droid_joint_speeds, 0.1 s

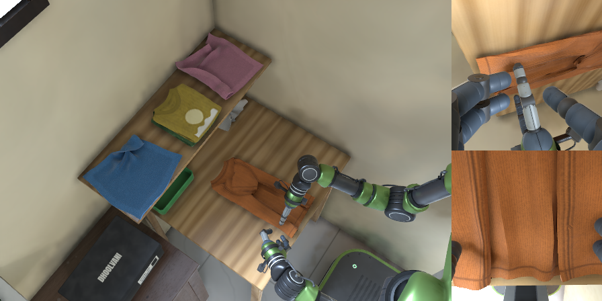R joints -18 9 102 38 -96 112, 492 -16 837, 4 0 -100, 7 -100 0, 125, tips 0 -72 146, 12 70 147, -12 71 147. L joints 11 -18 126 -131 54 -12, 470 133 906, 30 -61 -73, 93 1 38, 30, tips 0 24 146, 12 -23 146, -12 -23 147. Torso joints 598. Base. Camera 303 552 2493, 29 -34 -90, -81 -58 -4

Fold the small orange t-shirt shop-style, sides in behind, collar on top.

[0.00, 0.04, 0.17, -0.05, -0.02, -0.02, 0.00, 0.000, 0.000, 0.000, 0.000, 0.000, 0.000, 0.000, 0.000, 0.000, 0.00, 0.00, 0.00, 0.00, 0.00, 0.00, 0.76, 0.000, 0.000, 0.000, 0.000, 0.000, 0.000, 0.000, 0.000, 0.000, 0.000, 0.000, 0.000, 0.00]
